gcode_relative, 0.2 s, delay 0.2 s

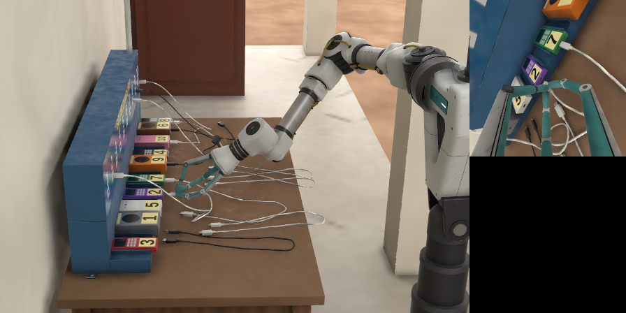R 654 -414 56, 80 -4 -60, -60 3 -80, 3, tips 0 -4 195, 10 1 197, -10 1 197. Base. Camera 651 1596 1052, -7 -91 -40, -100 8 0

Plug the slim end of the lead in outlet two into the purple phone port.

G91 G1 X6.3 Y-0.3 Z-0.8 A0.0 B0.0 C0.0 S8.0
M100 (index) -0.1 -0.7 -0.9
M100 (middle) 0.0 0.0 -1.0
